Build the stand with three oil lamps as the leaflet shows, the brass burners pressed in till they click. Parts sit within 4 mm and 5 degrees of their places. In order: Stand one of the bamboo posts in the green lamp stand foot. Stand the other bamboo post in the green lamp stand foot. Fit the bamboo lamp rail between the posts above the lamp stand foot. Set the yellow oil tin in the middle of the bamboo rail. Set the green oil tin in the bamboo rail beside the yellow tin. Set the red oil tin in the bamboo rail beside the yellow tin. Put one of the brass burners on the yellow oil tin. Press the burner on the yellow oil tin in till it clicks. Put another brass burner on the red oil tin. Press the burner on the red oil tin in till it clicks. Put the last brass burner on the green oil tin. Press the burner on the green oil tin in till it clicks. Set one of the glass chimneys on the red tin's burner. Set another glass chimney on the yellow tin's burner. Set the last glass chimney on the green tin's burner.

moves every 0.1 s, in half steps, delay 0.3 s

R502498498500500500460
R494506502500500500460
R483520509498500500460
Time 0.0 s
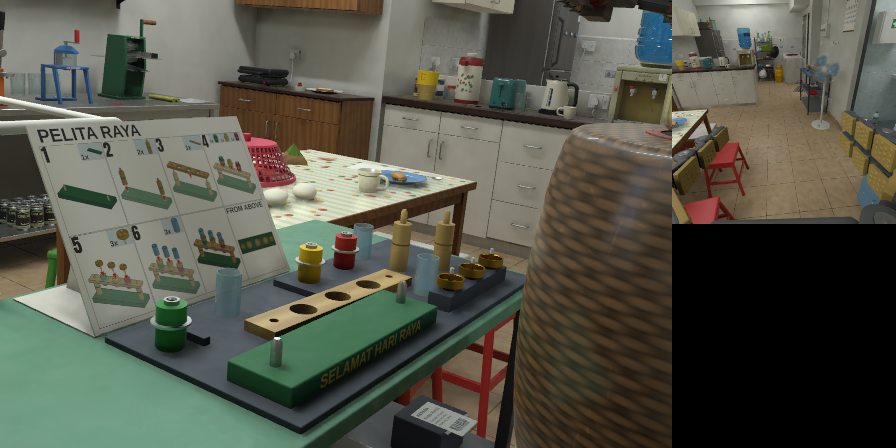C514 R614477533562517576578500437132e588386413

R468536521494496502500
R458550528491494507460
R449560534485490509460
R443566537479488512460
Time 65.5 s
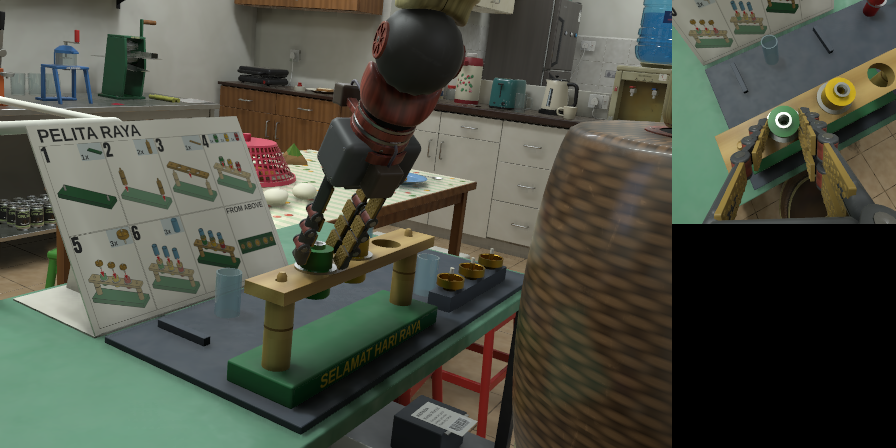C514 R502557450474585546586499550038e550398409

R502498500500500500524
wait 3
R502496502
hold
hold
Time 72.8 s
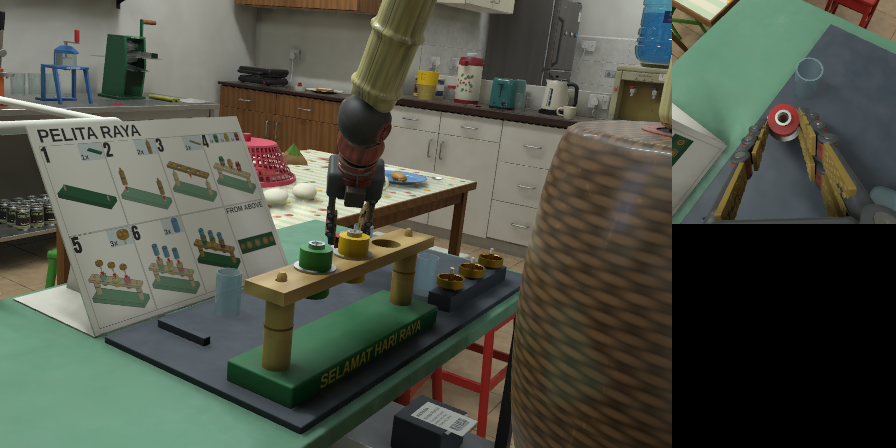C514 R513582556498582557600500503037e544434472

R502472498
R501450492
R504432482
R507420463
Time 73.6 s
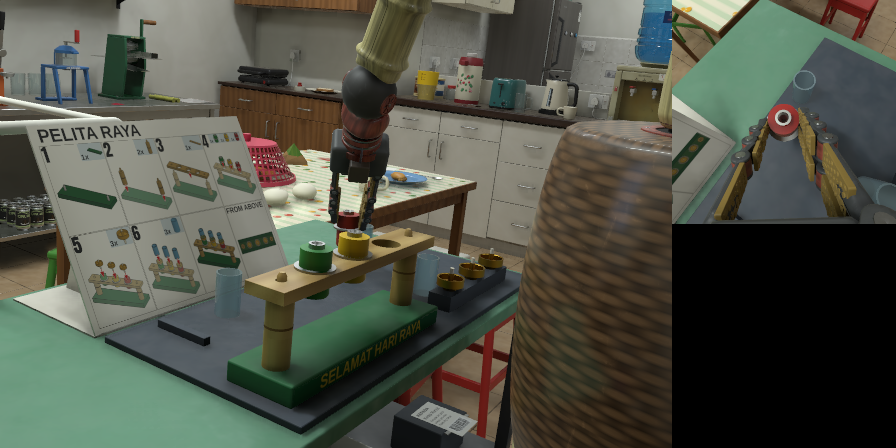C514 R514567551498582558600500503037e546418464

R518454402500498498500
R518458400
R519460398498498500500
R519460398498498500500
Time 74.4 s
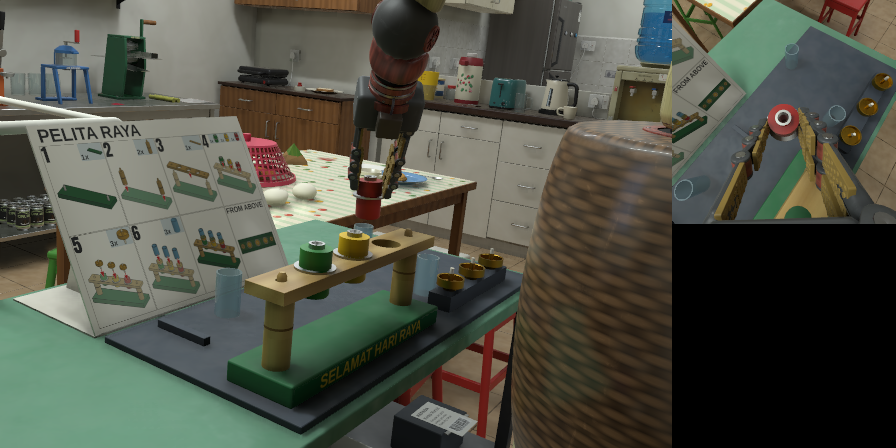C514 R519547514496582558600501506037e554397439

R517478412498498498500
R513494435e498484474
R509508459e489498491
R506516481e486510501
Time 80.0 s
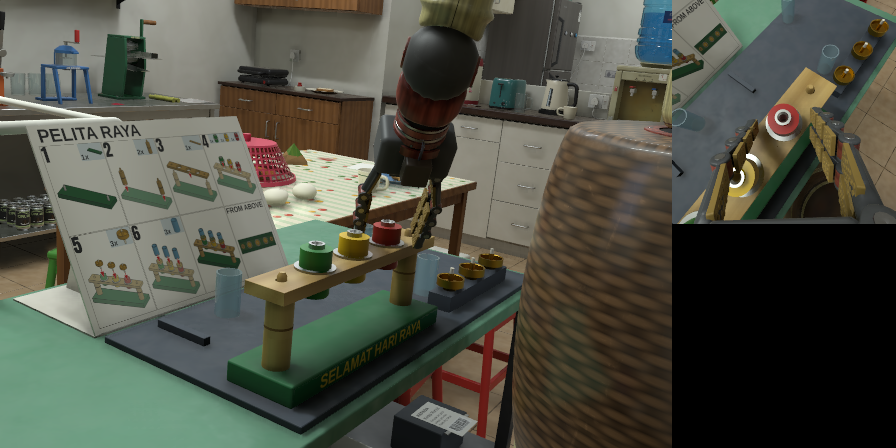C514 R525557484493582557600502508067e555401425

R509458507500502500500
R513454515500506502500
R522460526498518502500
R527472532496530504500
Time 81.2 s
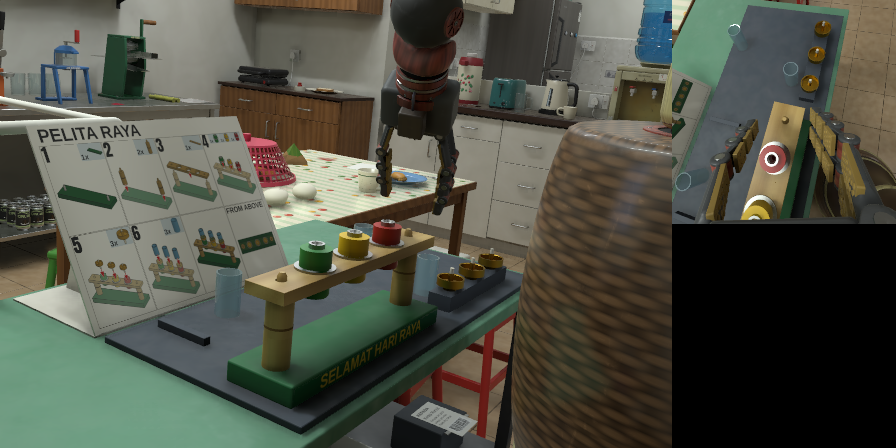C514 R534546496512585550592509463067e555390433

R522500526497536506500
R522500524497538506500
R522498524495538506500
R520500524494536504500
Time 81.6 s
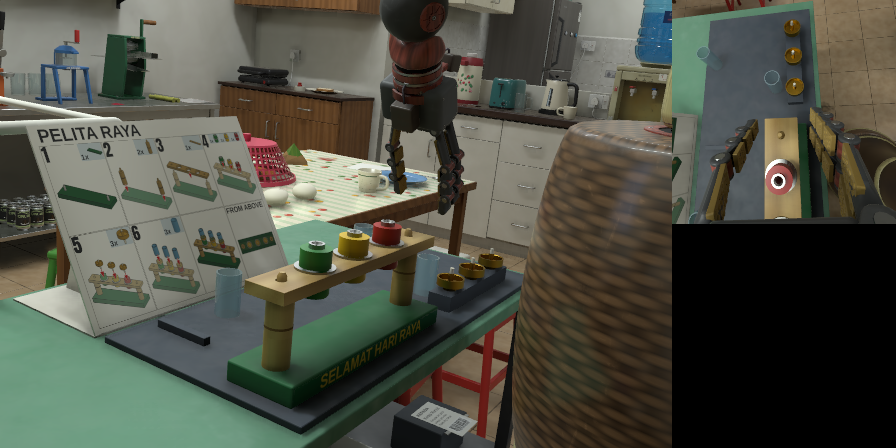C514 R538547501522588542578510439067e552390440

R522502524496536504500
R522504522496536504500
R520504522495538506500
R520504522495538506500
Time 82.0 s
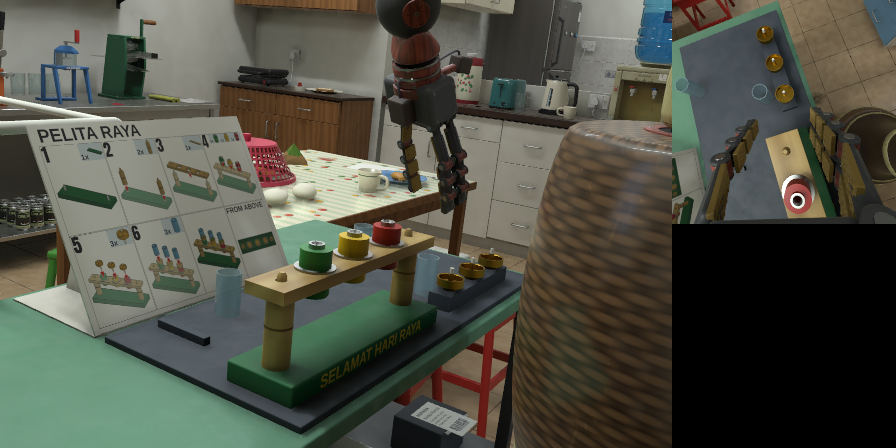C514 R542547507529590532558510419067e551390448

R520508522496536504500
R520510520496536504500
R518510521495536506500
R518512521495536506500
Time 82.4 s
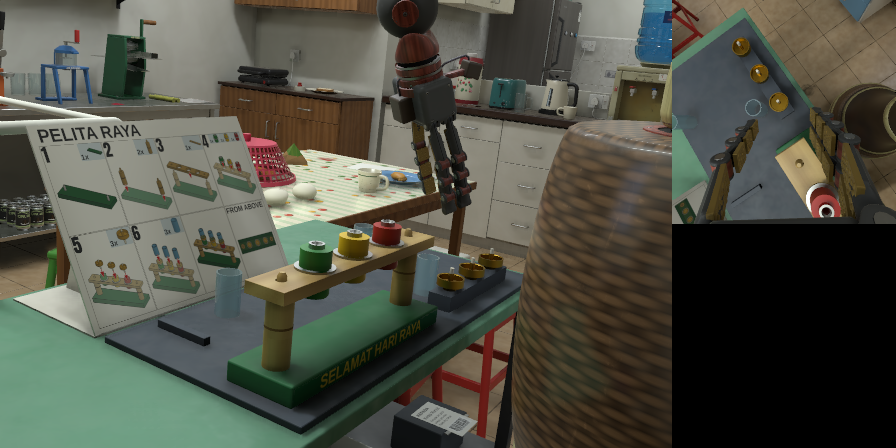C514 R546549512532593520533509406067e552392456

R518514519496536504500
R515518515496538504500
R513518515497538506500
R513522515497536506500
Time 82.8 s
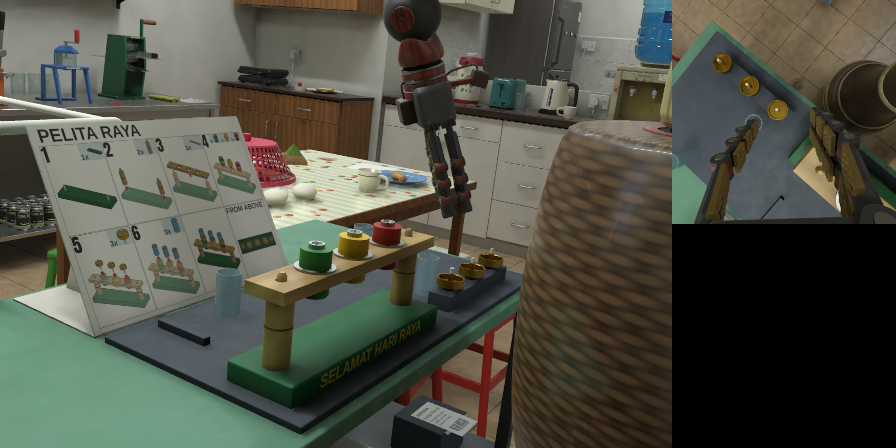C514 R550552516532594507507506400067e554396464

R513530515495536506500
R513540515496532504500
R513554513498522502500
R511560509500510502500
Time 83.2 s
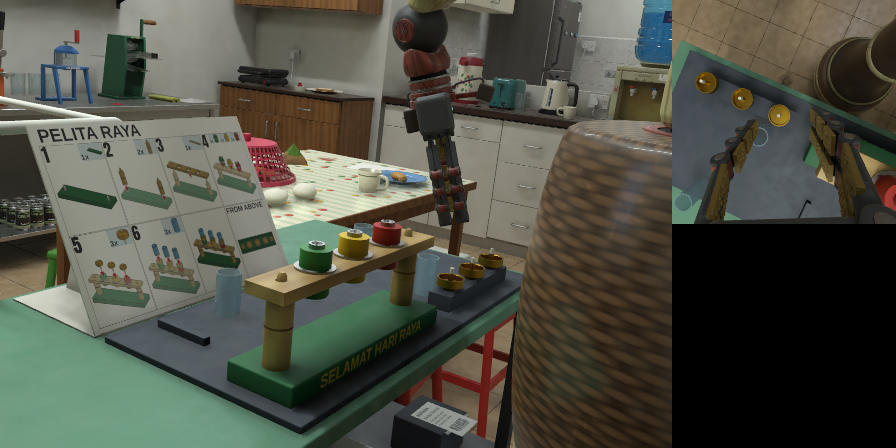C514 R552558520528596495479502402067e557402472

R506552505
R502536502
R502520498
R500508496
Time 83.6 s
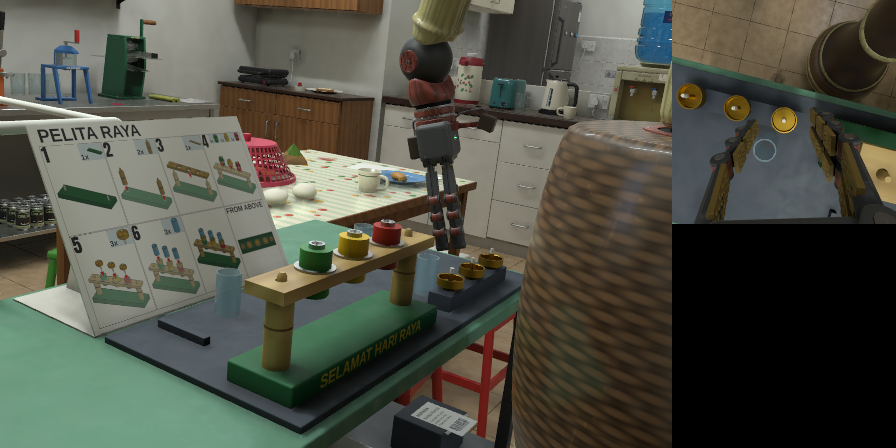C514 R555570523526596491468500405067e558413480

R500502498
R500498498500500500500
hold
hold
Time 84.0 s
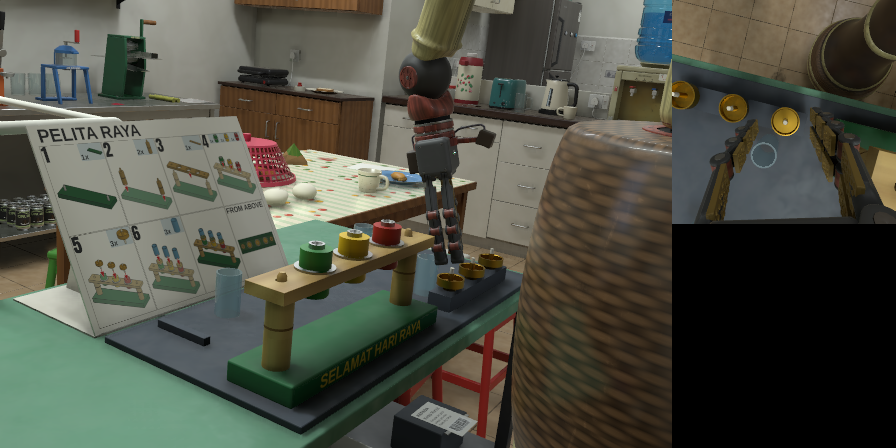C514 R555574523526596492469500405067e557416481

hold
hold
R500496496
R498496494
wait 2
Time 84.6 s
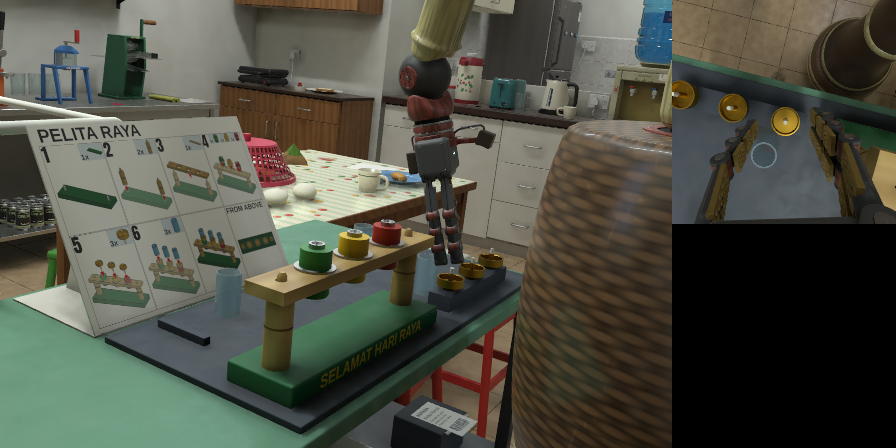C514 R555574523526596491469500405067e557416481

R502496498
hold
R502508498
R502524496
R502538496
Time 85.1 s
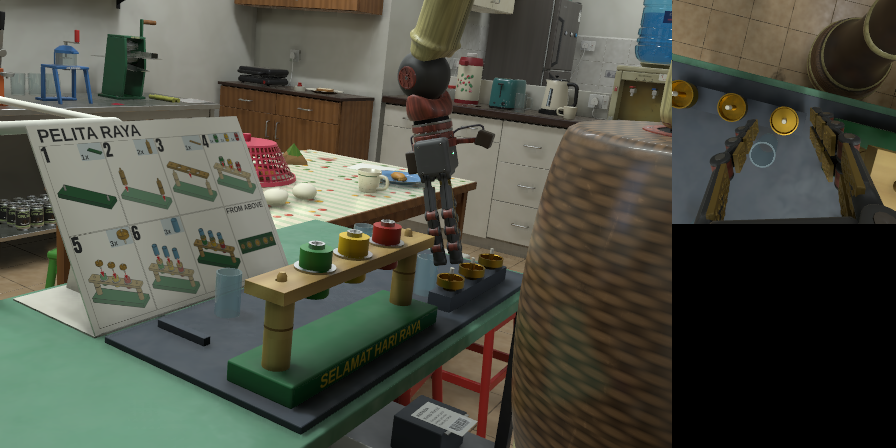C514 R554574523526596491469500405067e557415481

R502542498
R502534496
R500522496
R500508496
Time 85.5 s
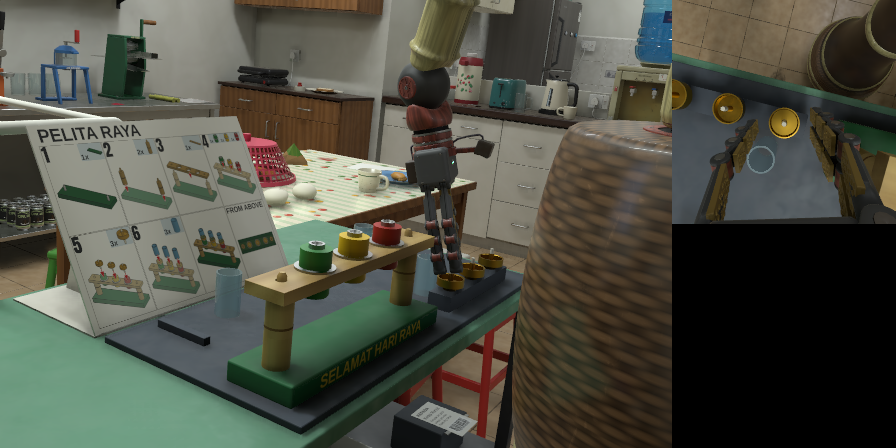C514 R555580523526596491469500405067e556422483

hold
R502498498
R502498498
hold
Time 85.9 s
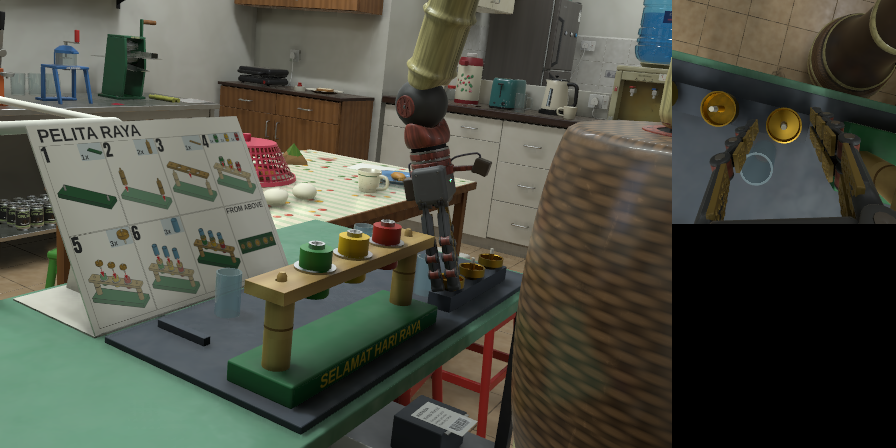C514 R555585522526596491469500405067e556424484

hold
R500496498500500500460
R500496496500500500460
R500496496500500500460
hold
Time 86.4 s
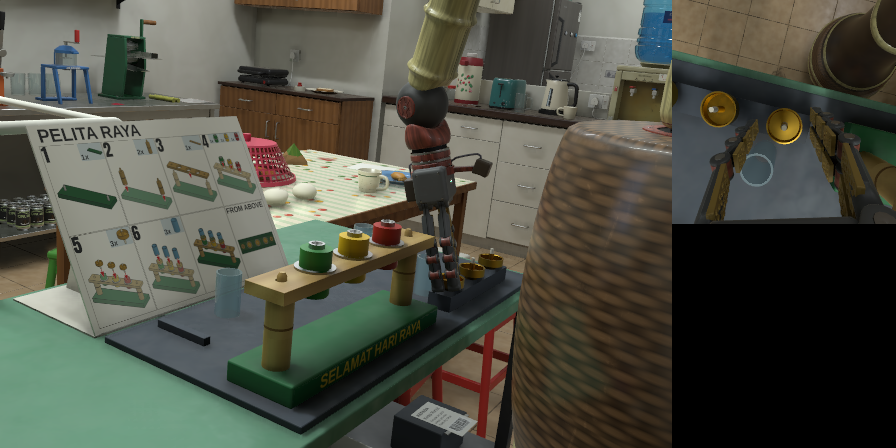C514 R555585523526596491469500405067e556425484

hold
R502496498500500500460
R502496498500500500460
R500496498500500500460
R500498498500500500490
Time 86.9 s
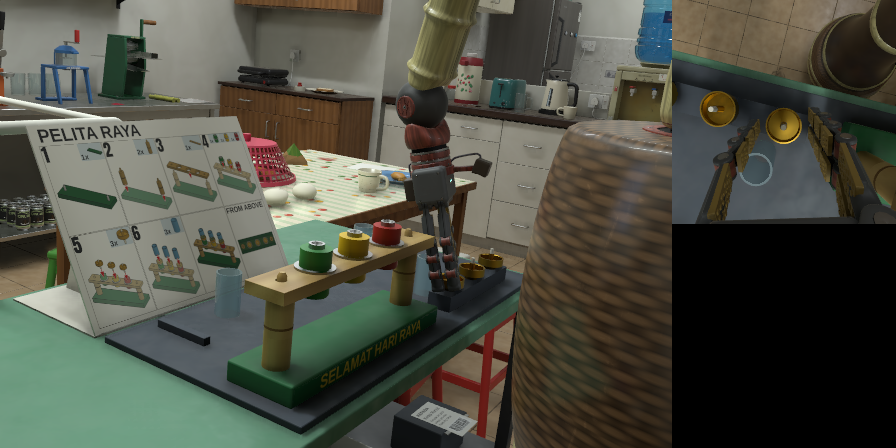C514 R555585522526596491469500405055e556424484

R500498498500500500490
R500498498502500500490
hold
R500492498
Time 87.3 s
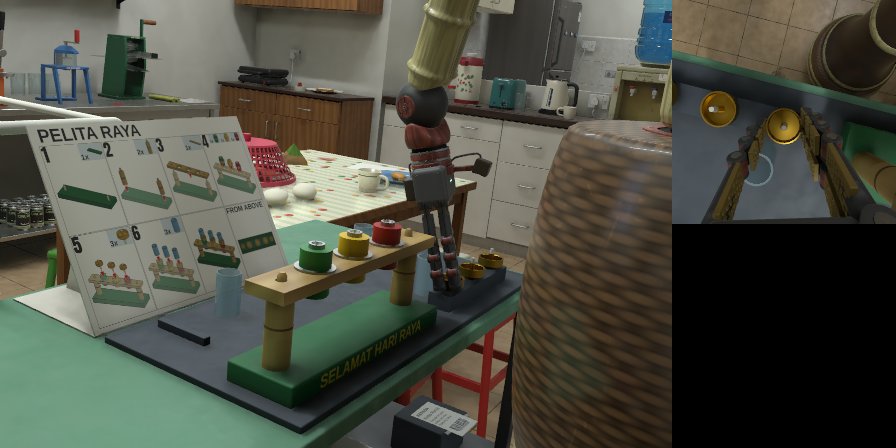C514 R555585523526596491469500405043e556425484

R500480498
R502466496
R502454496
R499444494
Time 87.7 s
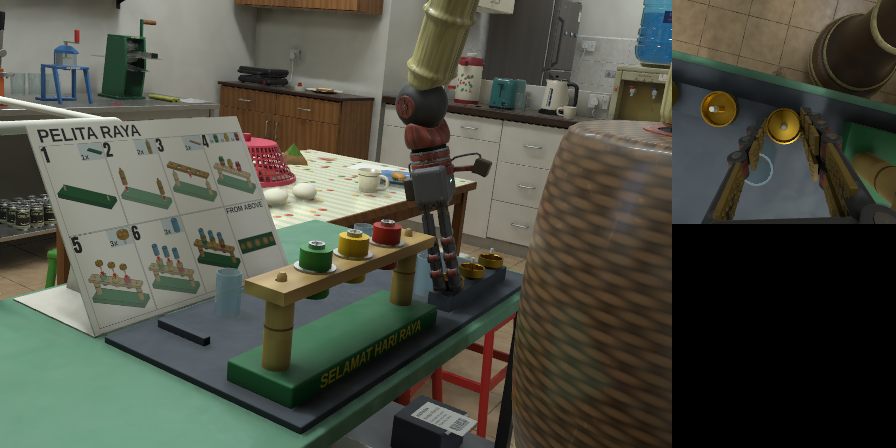C514 R555584523526596492469500405043e556423484

R498428494
R493416489498496500500
R484408479498488500500
R479412470500478498500
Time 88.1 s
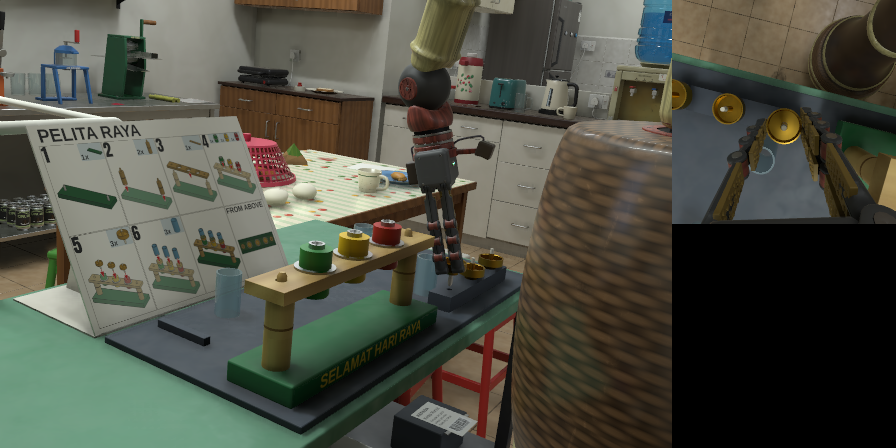C514 R555575522526596492469501405043e557414480

R475428466500468498500
R477448468498464500500
R477460470498462500500
R475464468500462500500
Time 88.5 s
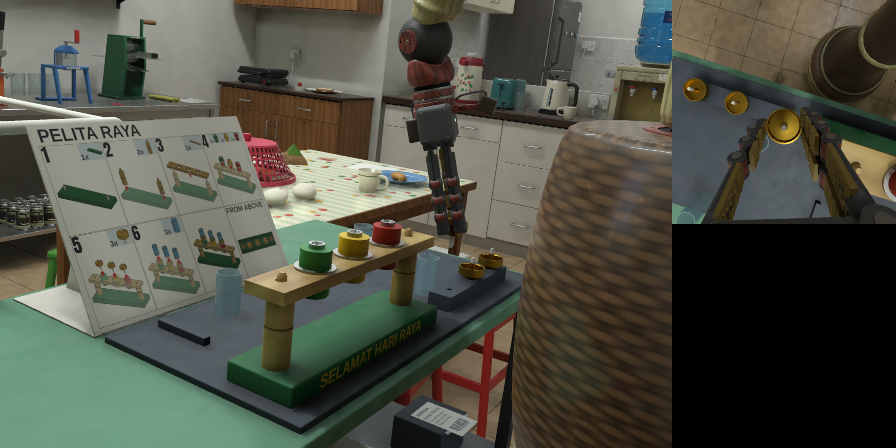C514 R551557518527596495480501402043e557399469

R473466464500462500500
R473468462500462500500
R473472460500462500500
R473476460500462500500
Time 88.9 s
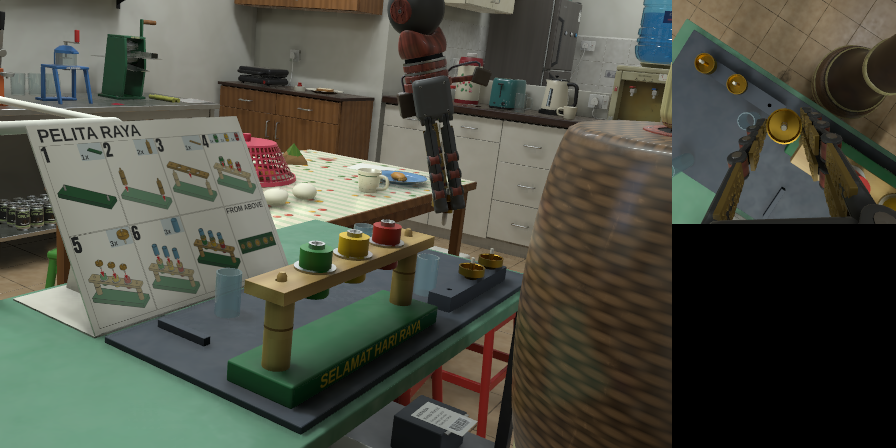C514 R546549511528596503509501400043e555391460

R471478460498462500500
R471480460498462500500
R471482460500460500500
R470482458500462500500
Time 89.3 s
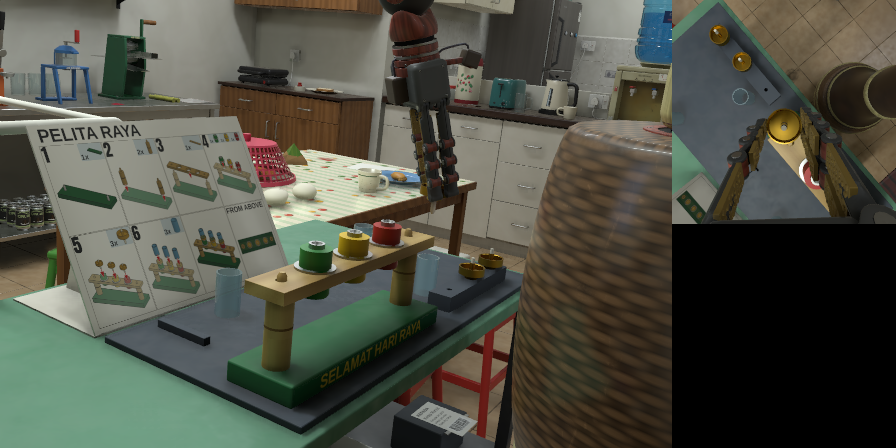C514 R540543504526596511536501407043e553386451

R468484457500462500500
R468486459498462500500
R470486458498462500500
R471486460498462502500
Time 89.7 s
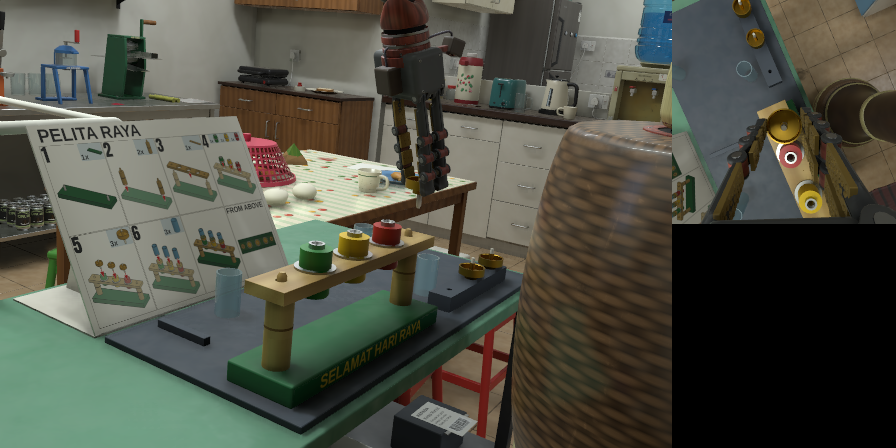C514 R533540495522596518561501421043e551381443

R470486458500462502500
R470486458500460500500
R470484458500460500500
R468486457498462500500
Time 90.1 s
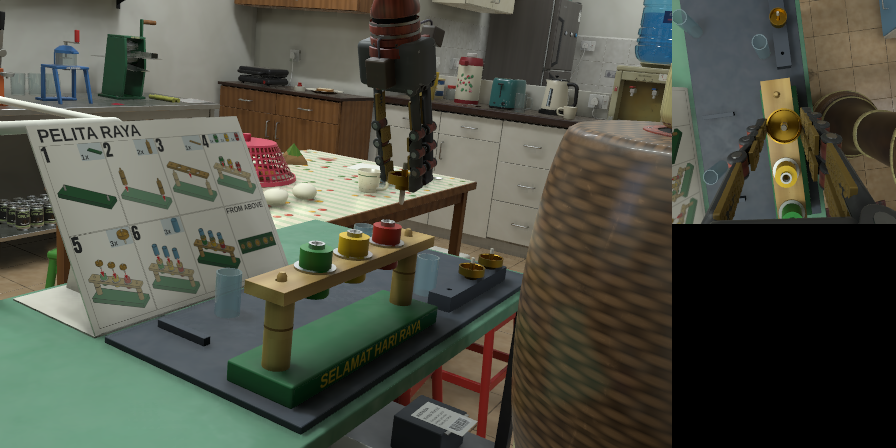C514 R526538487516596523581500442043e551378435

R464490451498464500500
R462498449498468500500
R468506459500480502500
R482514473498492502500
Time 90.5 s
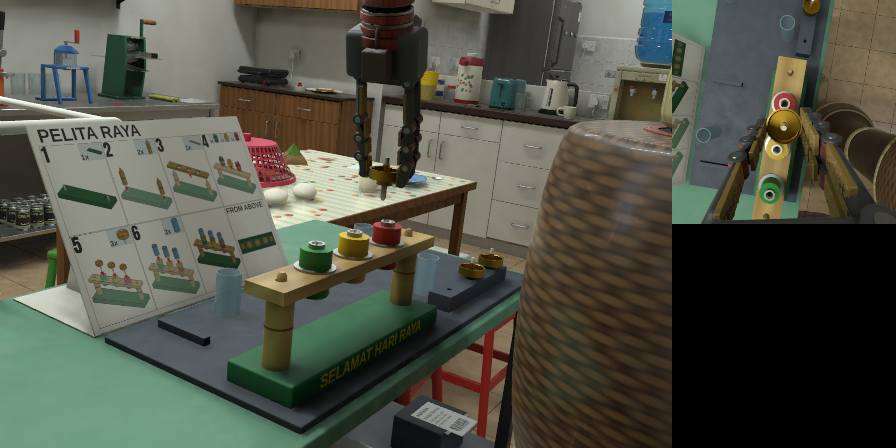C514 R518535477509596527594500467043e550375428

R493520487
R499522494
R502520498
R502514498
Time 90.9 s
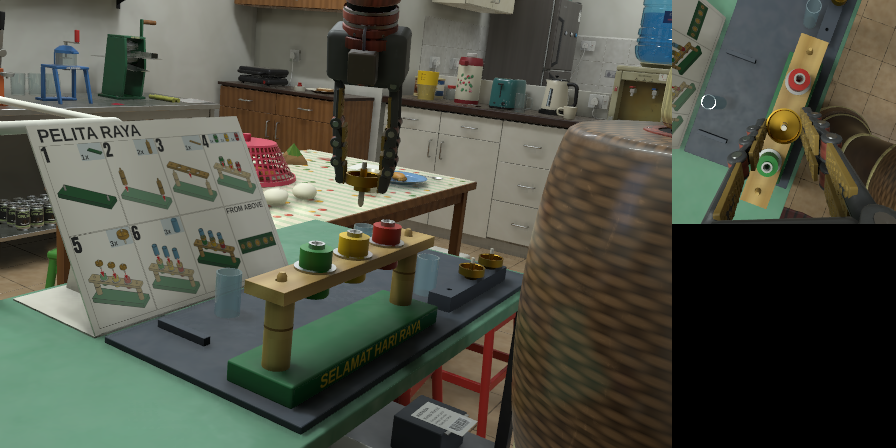C514 R512537469506596527598500479043e547377426

R504508500
R504504500
hold
hold
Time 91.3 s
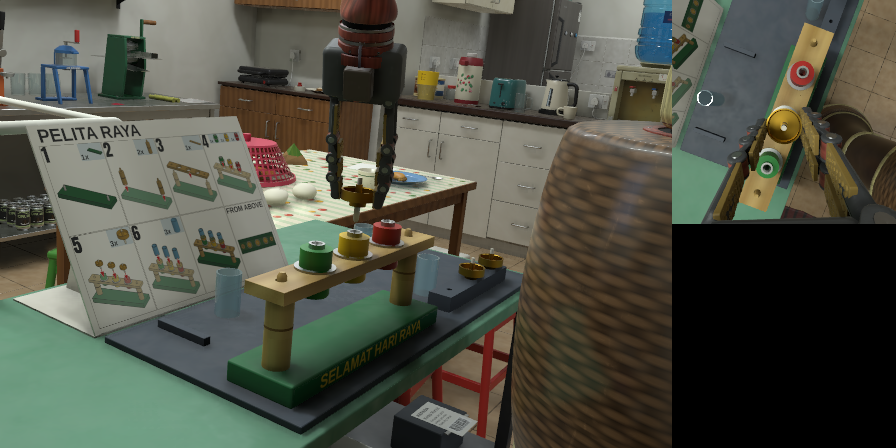C514 R511542469506596527598500479043e545380426

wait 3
R504498502
R506498503
hold
hold
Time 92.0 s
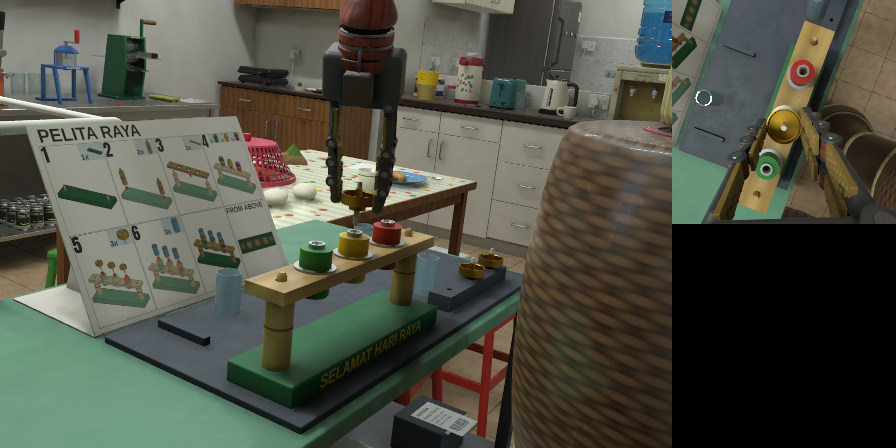C514 R512542469506596527598500479043e545380427

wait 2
R502500500
R500504500
R500506500
R502506500
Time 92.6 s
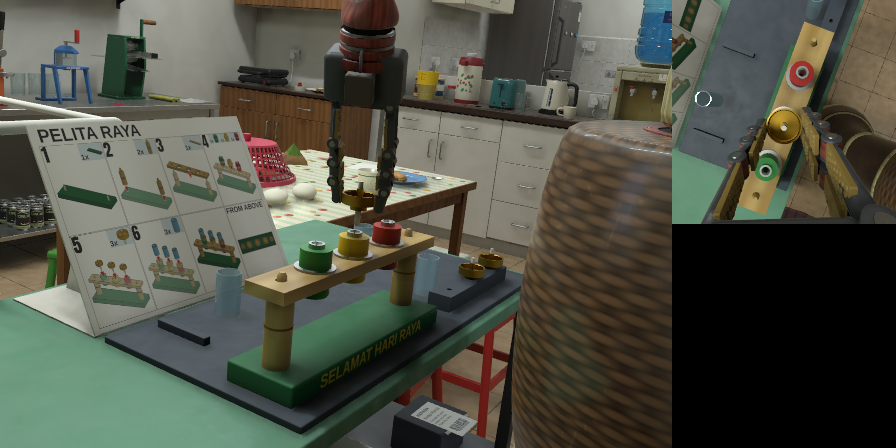C514 R512542469506596527598500479043e545380427

R502508500
R502508500
R504508500
R504508500
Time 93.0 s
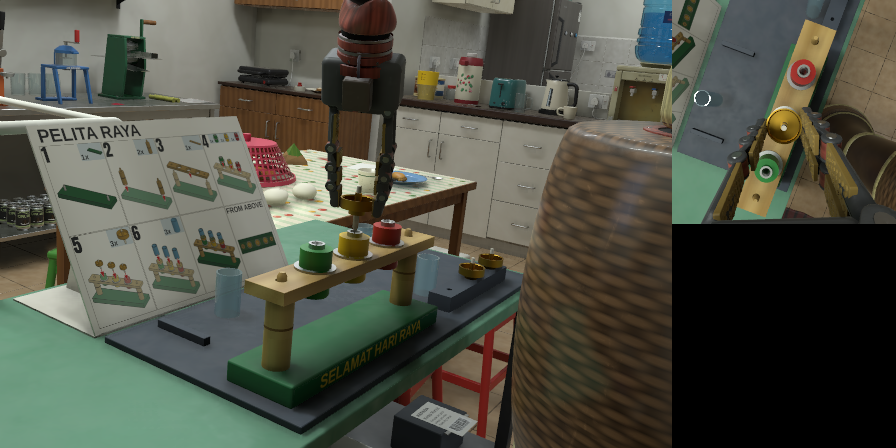C514 R512544469506596527598500479043e544382428

R504508500
R502506500
R502508500
R502508500
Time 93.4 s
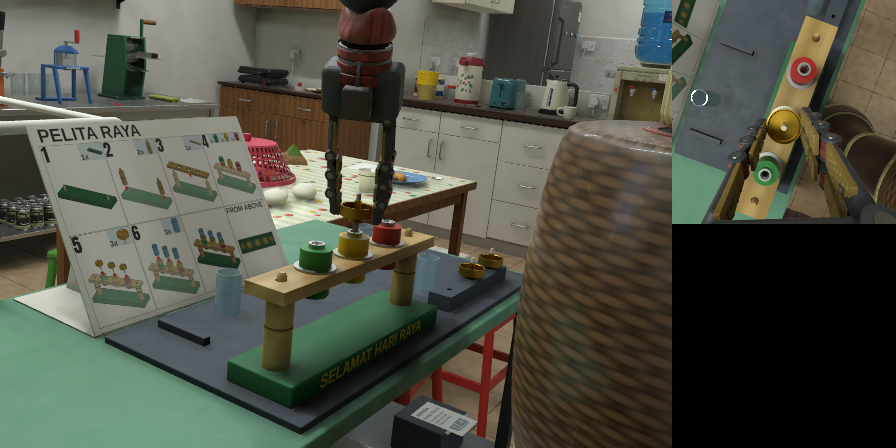C514 R512547469506596527598500479043e543384428

R504508500
R504506500
hold
R504498500
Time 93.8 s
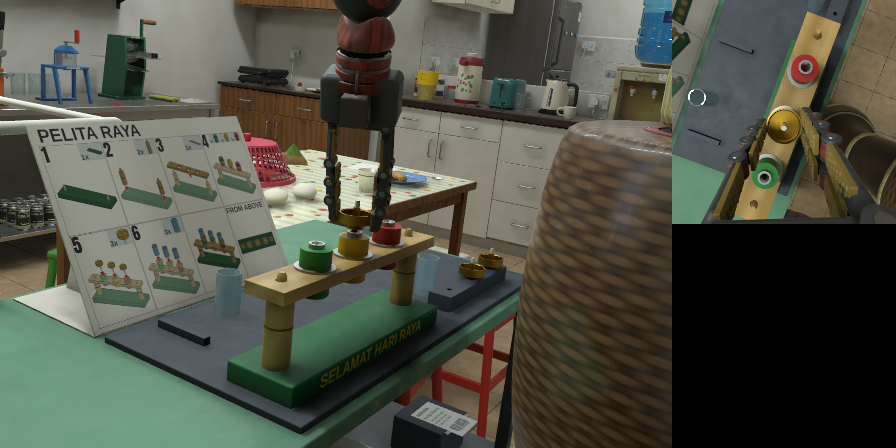C514 R511549469506596527598500479043e542386429

hold
hold
hold
hold
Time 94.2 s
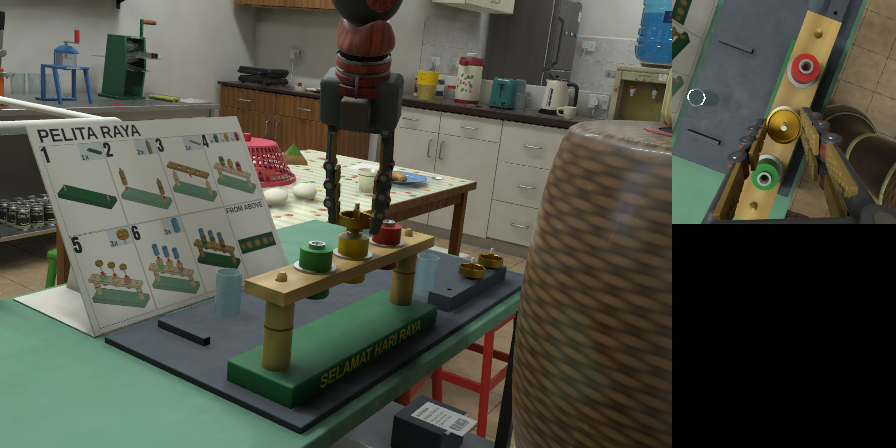C514 R512549469505596527598500479043e542386429

hold
R504498502500500500510
hold
hold
R502498500
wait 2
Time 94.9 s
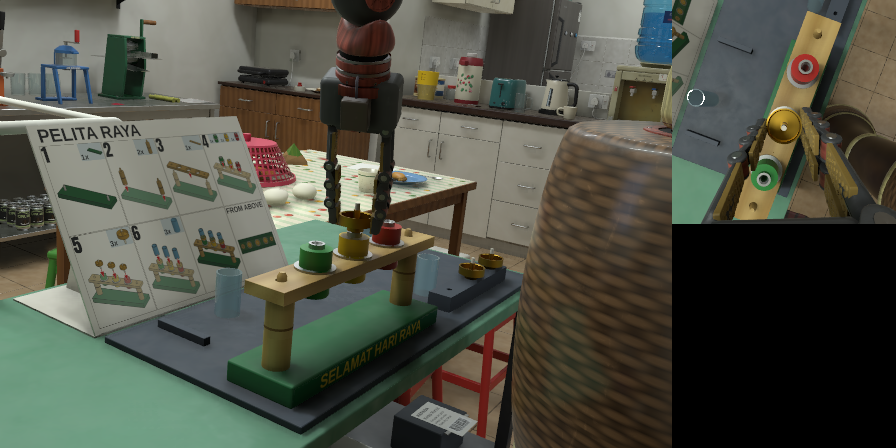C514 R512549469506596527598500479043e542386429

hold
hold
R504494500494500501500
R506486501482500504500
R506482505472500506500
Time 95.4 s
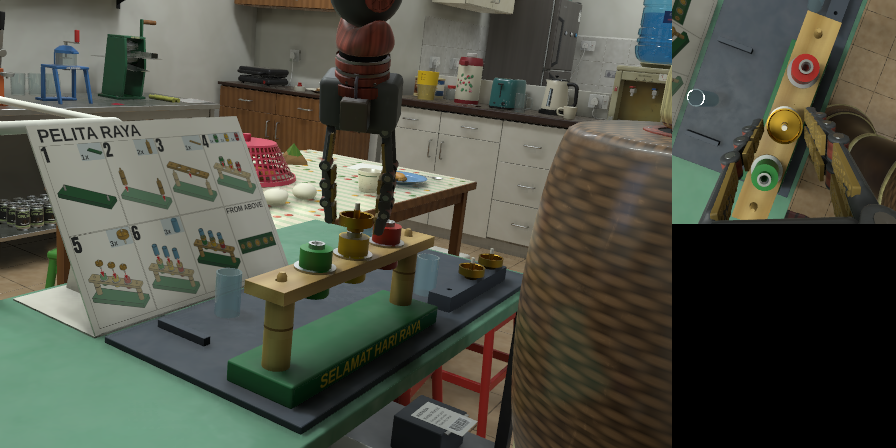C514 R511550469506596527598500479053e542386429

R505482508470500507500
R505484508472500504500e498484552
R504486504476500506500e509496535
R502488498486500505500
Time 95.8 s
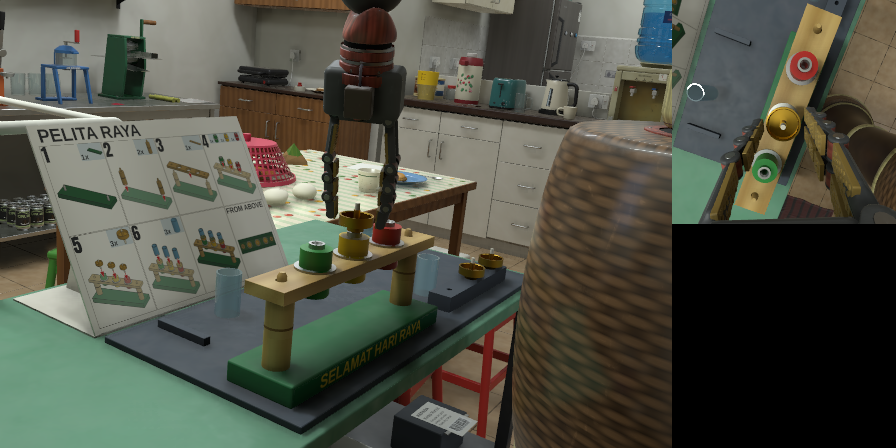C514 R512547469504599516598500479053e540381436

hold
hold
hold
hold
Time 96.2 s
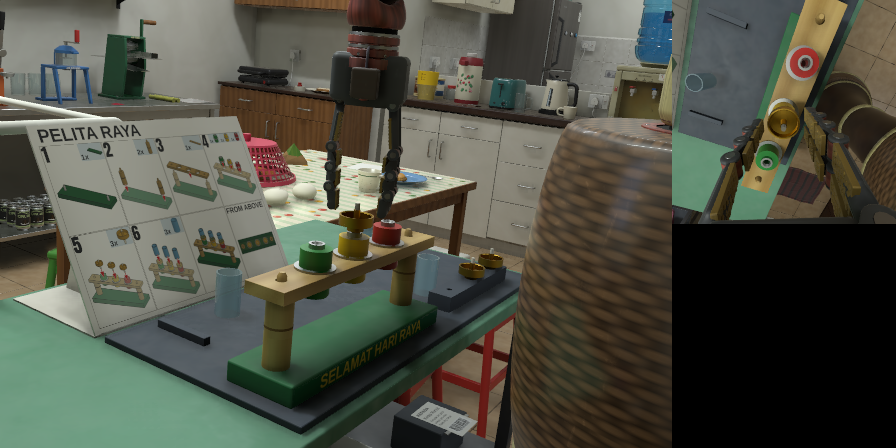C514 R512545471500600500598500479053e542378443

hold
R504498500500500500477
hold
hold
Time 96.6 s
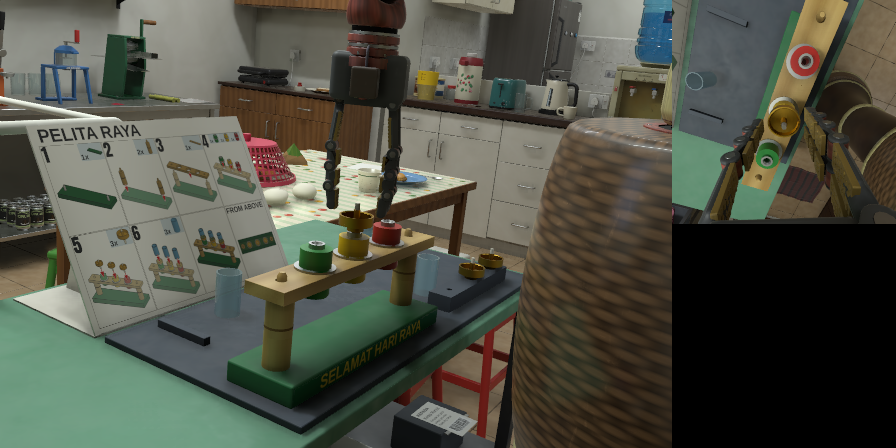C514 R512545470500600500598500479053e541378443

hold
hold
hold
hold
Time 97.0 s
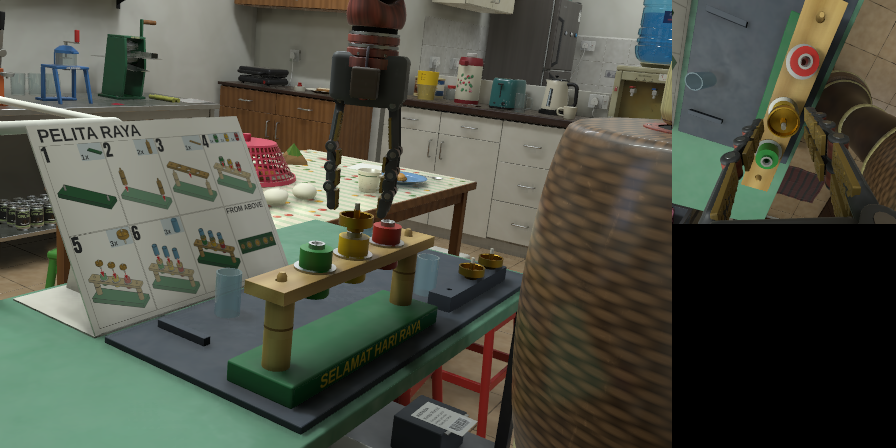C514 R512545470500600500598500479052e541378443

hold
hold
R502504500
R502512498
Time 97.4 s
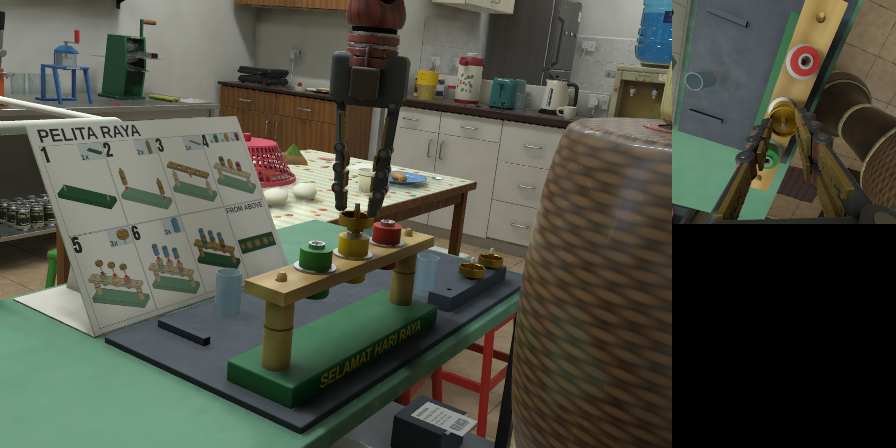C514 R512545470500600500598500479030e541379443

R504518498
R508522495
R509530493498500500500
R509538493
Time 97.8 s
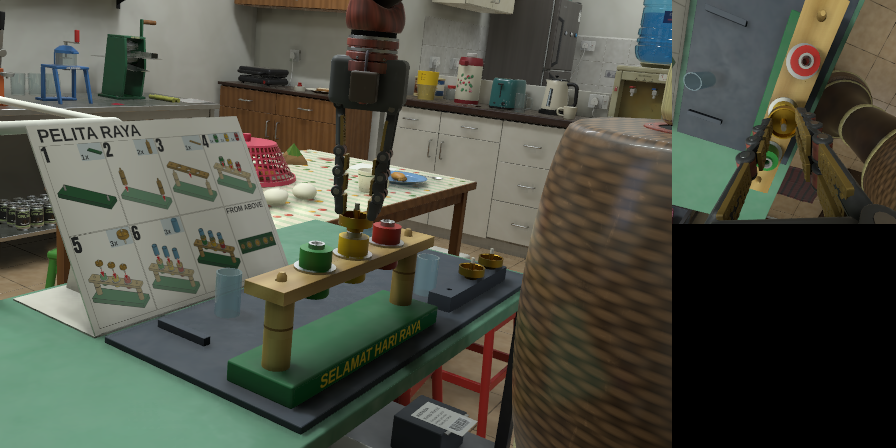C514 R512546470500600500598500479030e541379444

R509540493
R511542491
hold
R509538493
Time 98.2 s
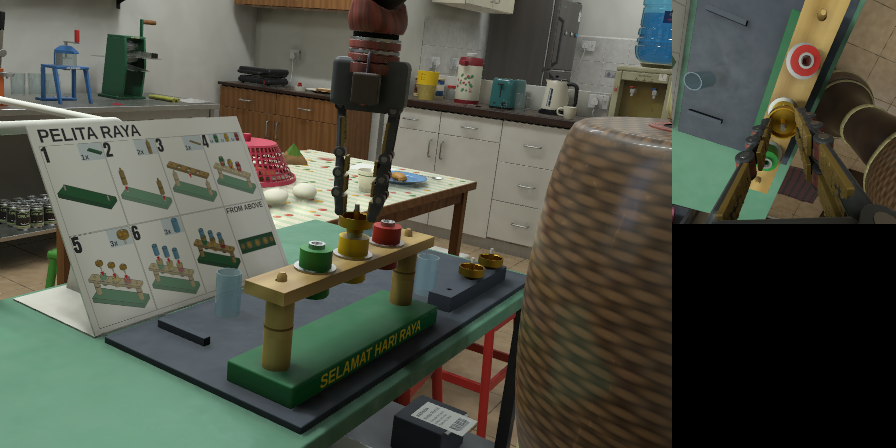C514 R512547470499600501598501479031e540380445

R506524496
R504506498
R502482500
R502464500
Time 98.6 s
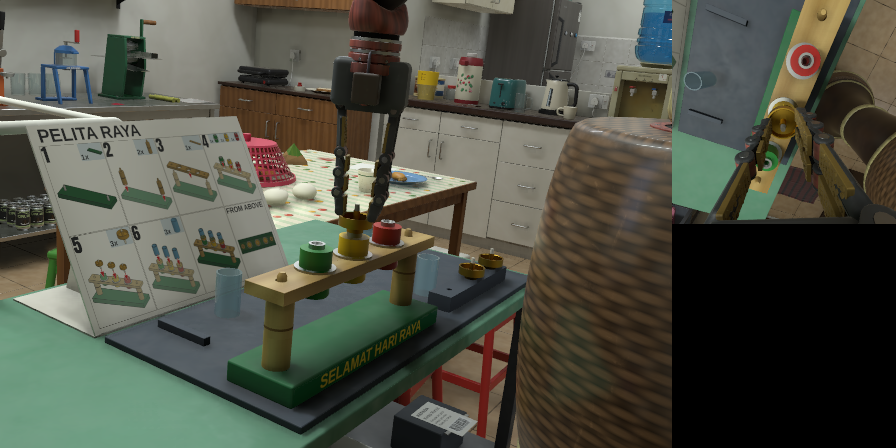C514 R512547470499600500598501479031e540380445

R504466498
hold
R506496498
hold
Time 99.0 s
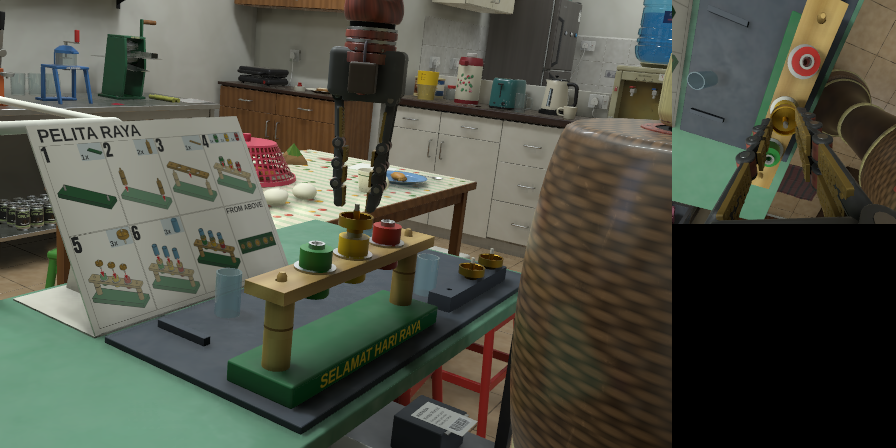C514 R511542471500600500598500479030e543377442

hold
R504490502500500500537
R508482505
R515480513
